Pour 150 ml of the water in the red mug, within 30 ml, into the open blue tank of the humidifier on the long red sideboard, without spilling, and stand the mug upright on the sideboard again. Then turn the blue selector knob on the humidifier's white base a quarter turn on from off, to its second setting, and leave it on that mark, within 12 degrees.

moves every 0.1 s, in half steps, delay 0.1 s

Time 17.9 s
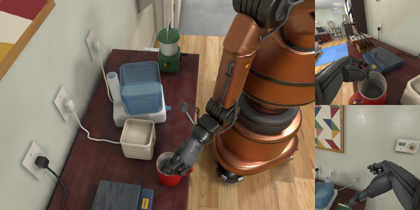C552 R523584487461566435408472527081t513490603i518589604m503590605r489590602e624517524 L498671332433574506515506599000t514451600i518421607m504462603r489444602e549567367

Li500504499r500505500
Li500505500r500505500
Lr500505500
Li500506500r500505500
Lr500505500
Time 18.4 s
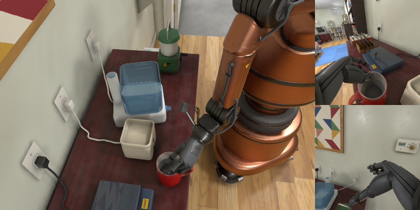C552 R523584487461566435408472527081t513490603i518589604m503590605r489590602e624517524 L498671332433574506515506599006t514461604i517425605m504459605r489451602e549567367

Li500505500r500505500
Li500505500
Li500505500
Li500505500
L503496501501500502500t499514500i500511500m500482502r500485501
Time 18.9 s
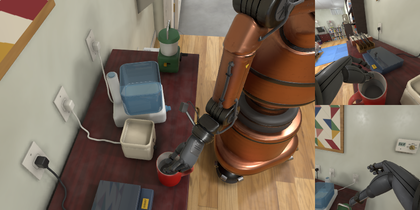C552 R523584487461566435408472527081t513490603i518589604m503590605r489590602e624517524 L498671332433574506515506599002t514461604i517433605m504459605r489457602e549567367

L507488501501498511500t499525501i500497500m500476501r500475500
L514482502501496520500t499539500i500483500m500467500r498464500
L524486503503494528500t500540498i500470498m500462498r501462498
L531492504505494531500t500538493i500467491m500459490r501460490
L533498503505496527500t498532487i500470484m500467487r502469486
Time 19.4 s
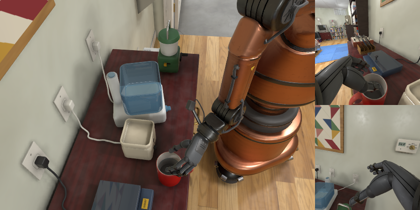C552 R523584487461566435408472527081t513490603i518589604m503590605r489590602e624517524 L501668332424565505511506599060t513496605i517421606m503425606r488422603e551567364

L528500501503496519500t498523487m500481489
Lt500513490i500488491m500489492
Lr500495496
Lt501503496
hold
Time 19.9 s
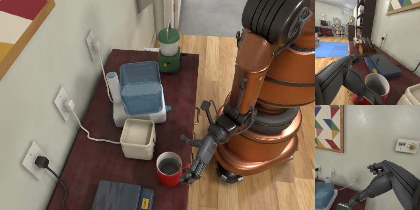C552 R523584487461566435408472527081t513490603i518589604m503590605r489590602e624517524 L506667333415553504508505600080t512530591i517391590m503391592r490391589e552571360

Lt500501499
hold
hold
hold
hold
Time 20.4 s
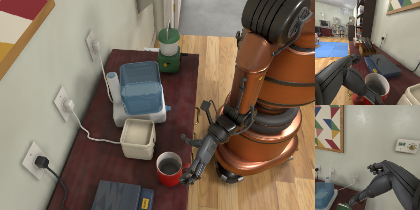C552 R523584487461566435408472527081t513490603i518589604m503590605r489590602e624517524 L506667333415553504508505600080t512532589i517390590m503390591r490389588e552571360

hold
hold
hold
hold
L491526500t500496504i500509507m500509507r500509507
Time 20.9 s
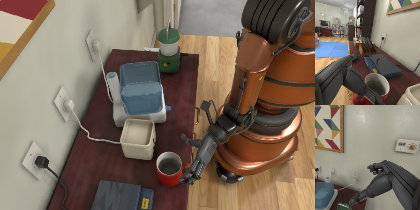C552 R523584487461566435408472527081t513490603i518589604m503590605r489590602e624517524 L506667332415553504508505600080t512532589i517390590m503390591r490389588e552571360

L482552500t500488509i500512509m500512509r500513509
L478560500i500511508m500511508r500512509
L478552500498500501500t500491506r500505504
L480540501t500498502i500502501m500501500r500502502
L485528501t500495502i500507503m500504501
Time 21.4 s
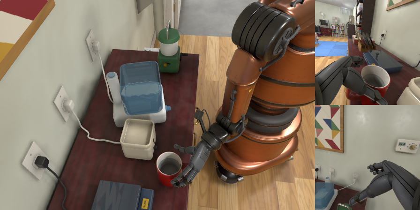C552 R522584487461566435408472527081t513490603i518589604m503590605r489590602e624517524 L501679333415553504508505600080t512521598i517402599m503401600r490401597e549583360

L491514500t500503498i500501500m500501500
Lt501500500m500500501
Lt500494502i500503501m500502501
Lt501482506i500511504m500506502
Lt500501500i500498500m500499500
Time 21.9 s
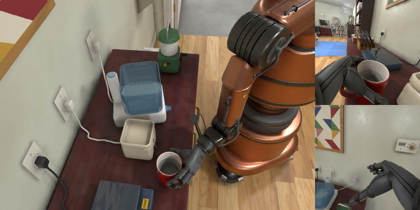C552 R523584487461566435408472527081t513490603i518589604m503590605r489590602e624517524 L499683333415553504508506600080t513518599i517404600m503403601r490402598e548587361

Lt500505498m500497499
Lt500504499i500498500m500502502r500506503
Lt500498501i500504503m500504503
Lt500496502r500506503
Lt500496502i500505502m500505502r500505502
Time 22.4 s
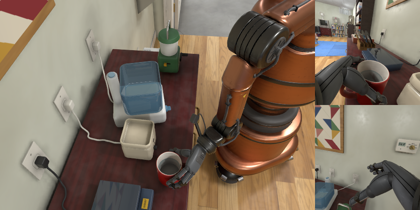C552 R523584487461566435408472527081t513490603i518589604m503590605r489590602e624517524 L499683333415553504508506600080t513514601i517406602m503406603r490406600e548587361

Lt500497502i500507503m500505502r500505502
Lm500505501
Lt500497501i501500500m500504500r500506500
Lt500496501i500497499m500505500
Lt500501500m500505500r500504500
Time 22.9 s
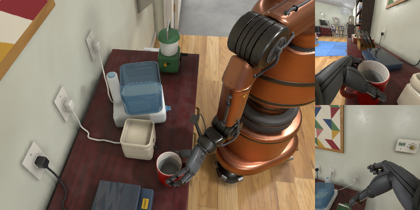C552 R523584487461566435408472527081t513490603i518589604m503590605r489590602e624517524 L499683333415553504508506600080t513511603i517412605m503413605r490413602e548587360

Lm500506500r500505500
Lm500505500r500505500
Lm500505500r500505500
Lt500487503i500506502m500502500r499500500
Lt500472504i500514504m500506500
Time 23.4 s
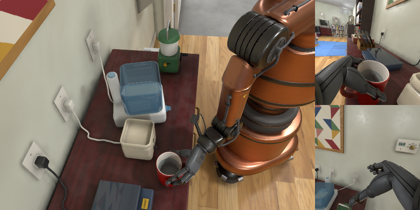C552 R523584487461566435408472527081t513490603i518589604m503590605r489590602e624517524 L499683333415553504508506600080t513511603i517408603m504419605r490420602e548587360

Lt501458501i500522505m500510500r500499500
Lt501457499i500523504m500514500
Lt502459497i500524504m500516499r500502500
hold
hold
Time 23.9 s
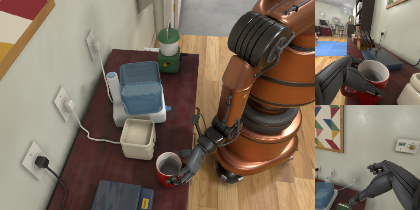C552 R523584487461566435408472527081t513490603i518589604m503590605r489590602e624517524 L499682333415553504508506600075t513504605i517413605m504419605r490420602e548587360

L499490503
L499480503
L500464500r501506501
L502450499
L502446499
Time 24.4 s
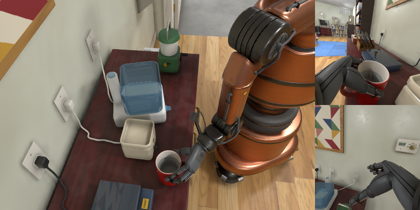C552 R522584487461566436408472527081t513490603i518589604m503590605r489590602e624517524 L499679333415553504508505600074t511504605i517414605m503420605r489421602e549583361

L502452499
L502470499t505458497i499521503r500504500
hold
hold
L501480502
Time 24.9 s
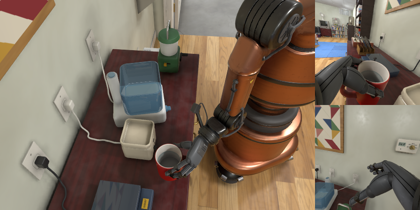C552 R522584487461566435408472527081t513490603i518589604m503590605r489590602e624517524 L499670333415553504508506600074t512504605i517415605m503420605r489422602e550575361

L499458503501498502500
L497436508501496502500
L498422517500494500500
L494410528500492500500
L490408541500492500500
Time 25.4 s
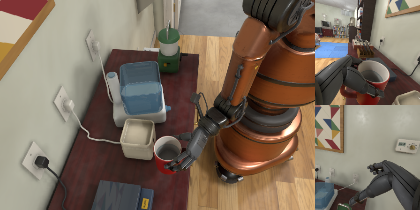C552 R522584487461566435408472527081t513490603i518589604m503590605r489590602e624517524 L499658334415552502505505600074t512504605i516415606m503420605r489422602e553563363

L486414555501490502500
L482422568501490502500i500519503r500503500
L477434577499490503500
L477446585500490500500
L475458590507490496500
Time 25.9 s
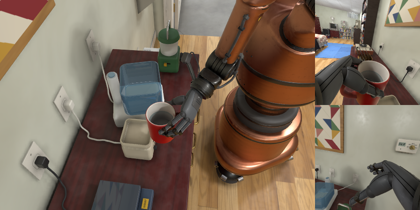C552 R523584487461566435408472527081t513490603i518589604m503590605r489590602e624517524 L494637350414551494496505600074t512504605i516415605m503420605r489422602e557545375

L474464593512490493500
L475474590521490489500
L474480588526490484500
L474488584529492482500
L477494580531494482500
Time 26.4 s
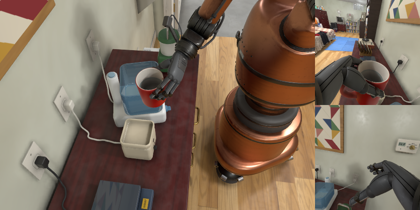C552 R522584487461566435408472527081t513490603i518589604m503590605r489590602e624517524 L488629374420559494486491599074t512504605i516414605m503420605r489422602e558537387

L477498580531494482500
L477502582529494482500
L478506579526494484500
L479510572522496486500
L484510556515500490500
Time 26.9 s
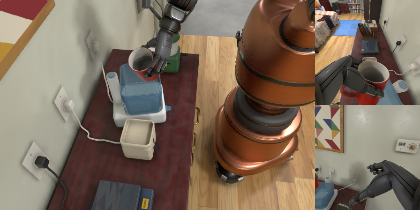C552 R522584487461566435408472527081t513490603i518589604m503590605r489590602e624517524 L481630397430571508478468592074t512504605i516414605m503420605r489422602e556536393

L491508539509500495500
L497502520505500497500
hold
hold
hold
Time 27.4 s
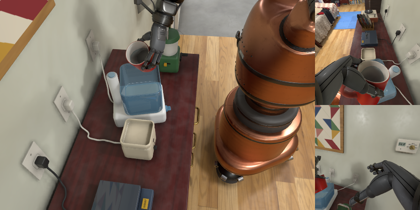C552 R522584487461566435408472527081t513490603i518589604m503590605r489590602e624517524 L479632407434574514476462589074t512504605i516414605m503420605r489422602e553539396

hold
hold
Li501519503
hold
hold
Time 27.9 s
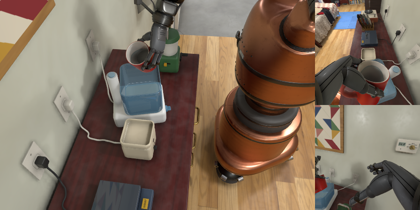C552 R522584487461566435408472527081t513490603i518589604m503590605r489590602e624517524 L479632406434574514476462589074t512504605i516414605m503420605r489422602e553539396

hold
hold
hold
hold
hold
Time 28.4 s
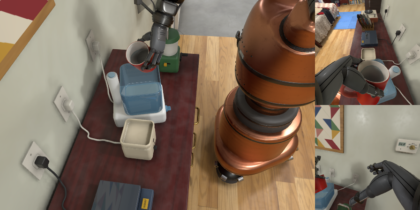C552 R522584487461566435408472527081t513490603i518589604m503590605r489590602e624517524 L479632406434574514476462589074t512504605i517415605m503420605r489422602e553539396

hold
hold
L502502499507500496500
L501506502516502492500
L499508503520502487500
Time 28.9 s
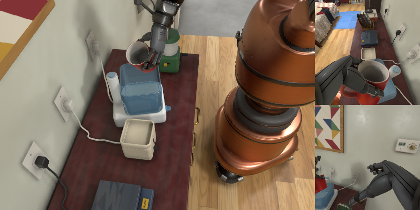C552 R522584487461566435408472527081t513490603i518589604m503590605r489590602e624517524 L479633406435574515475460588074t512504605i517415605m503420605r489422602e553539395

L497506504524502485500
L496504502526502484500
L497498499524502485500
L499498498522500486500
L500500496519500490500
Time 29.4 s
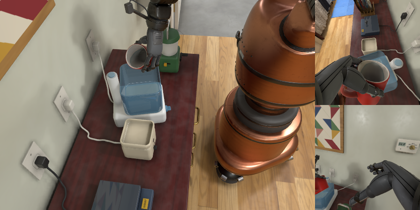C552 R522584487461566435408472527081t513490603i518589604m503590605r489590602e624517524 L478635408445577532471446579074t513503605i517415605m504420605r489422602e553541388

L500502496516500492500
L501502497514500493500
L501500497514500493500
L501500497514500493500
L498500496512500493500t503460497i500518503m499516499r501504501
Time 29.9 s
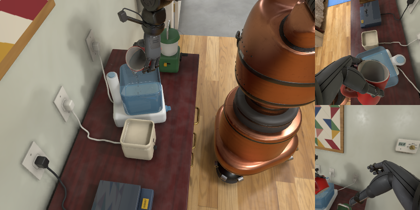C552 R522584487461566435408472527081t513490603i518589604m503590605r489590602e624517524 L477636407451576544466438571073t513503605i517415605m504420605r489422602e553545383

L498500496512500493500
L500500496514500493500
L500500496513500491500
L500500496511500492500
L500502496512500493500
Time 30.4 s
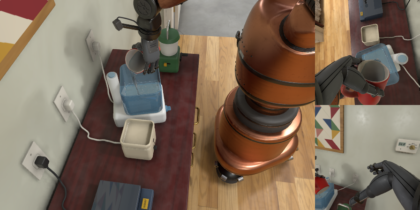C552 R522584487461566435408472527081t513490603i518589604m503590605r489590602e624517524 L477637406456573552462432563074t513503605i517414605m503419606r489422603e552549378

L500504496512500493500
L500504496512500493500
L498502496514500493500
L497502495514500493500
L500506496512500493500t501460497i500518503
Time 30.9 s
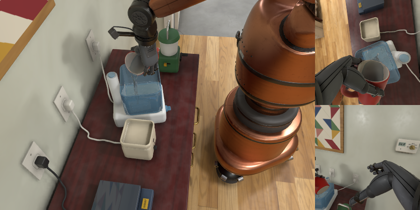C552 R522584487461566435408472527081t513490603i518589604m503590605r489590602e624517524 L476638405461570560457428555074t514503605i517414605m503420606r489422603e551553374

L500504496512500493500
L498500496512500493500
L498496496512500493500
L501498497e498518488
L502498499498500501500e500508491
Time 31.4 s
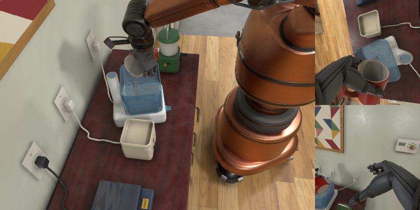C552 R522584487461566435408472527081t513490603i518589604m503590605r489590602e624517524 L476639404465565568453425547073t514503605i517414605m503419606r489422603e550559371

L504496503489500506500e504488503
L505490509482500509500
L507486510475500513500t500461497i501517503
L507484510472500515500
L507484510471500518500
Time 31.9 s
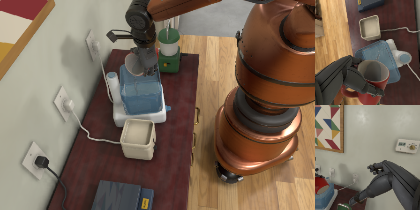C552 R522584487461566435408472527081t513490603i518589604m503590605r489590602e624517525 L476638405461570560457429556073t513503605i517414605m503419606r489422603e551554373

L507486510471500518500
L506488508470500516500
L505488509470500516500
L505490509471500518500
L505490506471500518500
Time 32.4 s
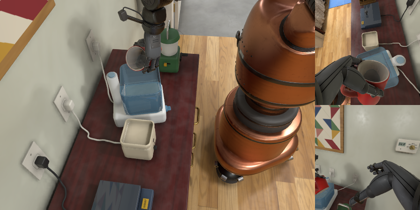C552 R522584487461566435408472527081t513490603i518589604m503590605r489590602e624517525 L478635407449577539468441574073t512503605i517414605m503419606r489421603e553544383

L505490506470500516500
L503486505472500515500
L502484504478500514500
L504484503483500511500
L503490501489500506500
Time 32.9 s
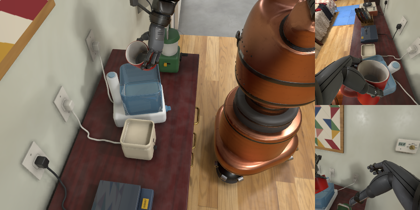C552 R522584487461566435408472527081t513490603i518589604m503590605r489590602e624517525 L478633408438576519476458587073t512503605i517414605m503419606r489421603e553540393

hold
hold
hold
hold
Lt503461497
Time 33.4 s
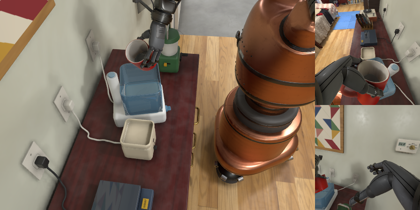C552 R522584487461566435408472527081t513490603i518589604m503590605r489590602e624517525 L478632408436575516477462589073t512503605i517414605m503419606r489421603e553540394

hold
L504494491498500501500
L511488469495500503500
L519484442490500507500
L526482421481502512500
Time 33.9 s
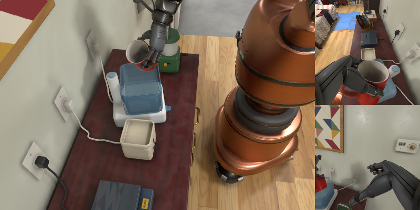C552 R522584487461566435408472527081t513490603i518589604m503590605r489590602e624517525 L479631406435575514477463590073t512503605i517414605m503419606r489421603e554539393

L530486407474504516500
L530492407471504518500
L530498407471506518500
L530506407471506518500
L530514407472508519500
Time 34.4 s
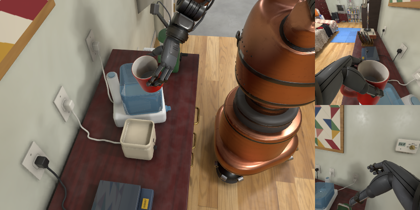C552 R522584487461566435408472527081t513490603i518589604m503590605r489590602e624517525 L486629381425567500484482597073t512503605i517414605m503419606r489421603e560535388

L529524408474508518500
L529532408476510515500
L526542412484510508500
L526552416491510505500t504461497i500516503
L524562422496508502500
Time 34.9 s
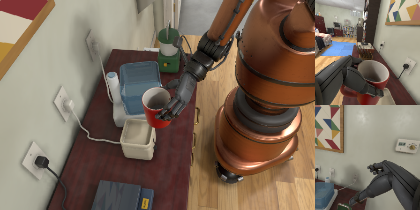C552 R522584487461566435408472527081t513490603i518589604m503590605r489590602e624517525 L493636356417555493493503600073t512503605i517414605m503419606r489421603e557543378

L522570430500508500500
L519580441500508500500
L515588451500508500500
L512594462500508500500
L510594472500508500500
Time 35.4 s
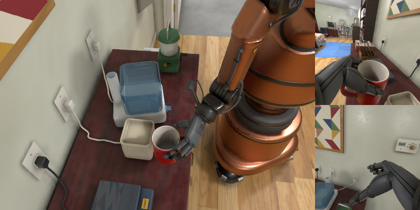C552 R523584487461566435408472527081t513490603i518589604m503590605r489590602e624517525 L498657338416554498501504600074t513503605i517414605m503420606r489422603e552561366

L507590483500506500500
L504576491500506500500
L502552495
L503532496t501461497r501505500
L503520501
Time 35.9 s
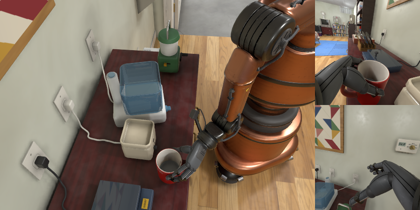C552 R522584487461566435408472527081t513490603i518589604m503590605r489590602e624517525 L500679333416554503507504600074t513503605i517414605m503420606r489422603e549583360

L501512502500502500500
hold
hold
L503498501t501467499i500514503m500514499
L503500501t500486501i500506501m500506500r500502500
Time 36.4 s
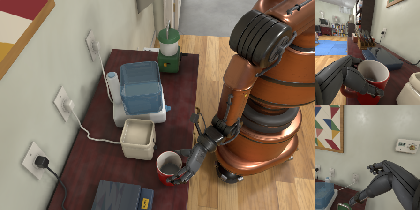C552 R523584487461566435408472527081t513490603i518589604m503590605r489590602e624517525 L500682333416554504507504600074t513503605i517414605m503420606r489422603e549586360

L502500499t500501500i500499500m500499500r500499500
L504496500t500502500i500497499m500497500r500497500
L518484500t500503500i500495499m500495500r500495500
L535466498t501510496i501486492m500484495r500484496
L556446495t499515493r500484496
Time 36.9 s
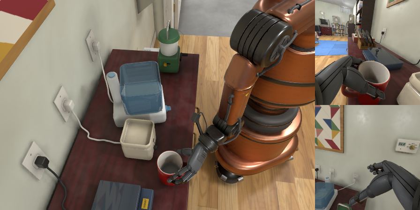C552 R522584487461566435408472527081t513490603i518589604m503590605r489590602e624517525 L501681333416554504507504600080t512508604i517411604m503417606r489419603e549585359

L571436497t500510495i501494496r500487496
L567440499i500501500
L552452500501500502500
L529474499i500502501
Lt501500500
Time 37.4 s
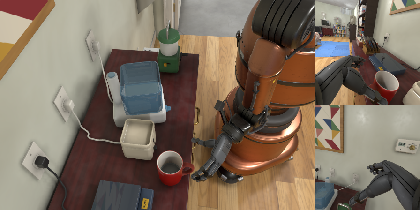C552 R523584487461566435408472527081t513490603i518589604m503590605r489590602e624517525 L517667332416554504507504600080t513519599i517402599m503402601r489403598e557570356

L500498500t499500500
Lt499500500
hold
Lt500499501i499501501m500506501r500501500
Lt501497502i498504503m500527499r500517502
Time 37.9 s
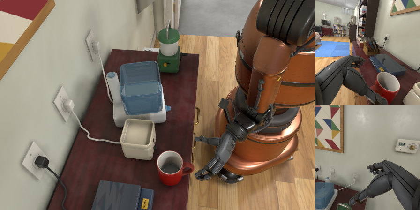C552 R523584487461566435408472527081t513490603i518589604m503590605r489590602e624517525 L518666332416554504507504600080t512519599i518403599m503402601r489403598e558569356

Lt500494504i496506504m501550485r501550492
Lt500493503i496507503m502552467r502558471
Li497506502m502534464r502544458
Lr502518467
hold
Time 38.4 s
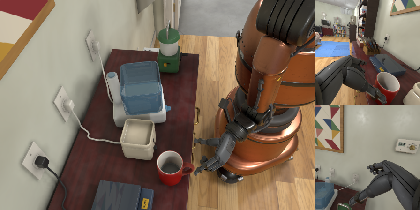C552 R523584487461566435408472527081t513490603i518589604m503590605r489590602e624517525 L518666332416554504507504600064t512513602i513412604m505460574r491462574e558569356

Lm500501496r501501494
Lr500500496
hold
hold
hold
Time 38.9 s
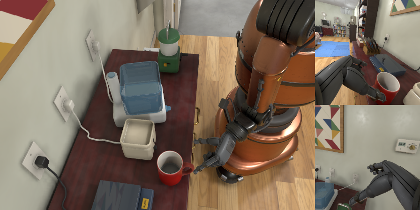C552 R523584487461566435408472527081t513490603i518589604m503590605r489590602e624517525 L518666332416554504507504600059t512511603i513415605m505463562r492466556e558569356

L499506519504498500500t500483502i500510501
L496512540509496500500t500482502i500512501
L494514566516494501500t500484501i500510500
L495514586522492502500t500489500
L498512596527492504500t500489500i500504499
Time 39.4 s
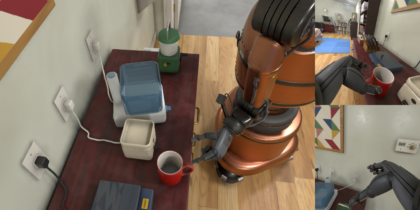C552 R523584487461566435408472527081t513490603i518589604m503590605r489590602e624517525 L517668340415553505505497600037t512495605i513427607m505463562r491466556e556570357

L499508602530490505500t500489500i500508499
L499506602531490504500t500496500i500510500
L498510603533490503500t500497500i500510500
L496516599533490503500t500497500i500505500
L492524597531490504500t500496499i500505499
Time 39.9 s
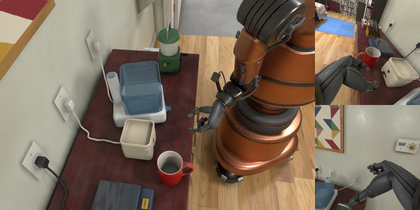C552 R523584487461566435408472527081t513490603i518589604m503590605r489590602e624517525 L517671368413548511496470595022t512484605i513437606m505463562r491466556e550573362

L487538592531490504500t501485497i501514497m500500498r500500498
L482550586529490503500t500497499i500505499m501500500r500500499
L477560573526492502500t500502501i500497501m500500501r500500501
L475566560522494504500r500500501
L478558541515496503500
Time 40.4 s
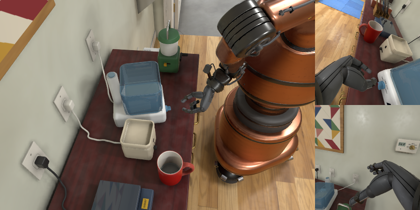C552 R523584487461566435408472527081t513490603i518589604m503590605r489590602e624517525 L513682392410541516489445583010t513477604i513445604m506464562r491466555e543587368

L483544527507498501500
L491522514
hold
L501500497
L501500497
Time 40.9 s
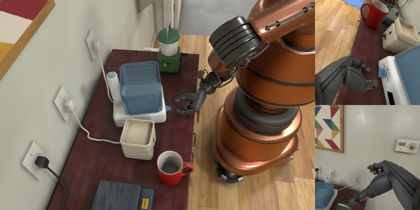C552 R523584487461566435408472527081t513490603i518589604m503590605r489590602e624517525 L509691399409539516488439578016t512481605i513440606m505464563r491466556e541598371

hold
hold
L485500497
L471504493
L469504493
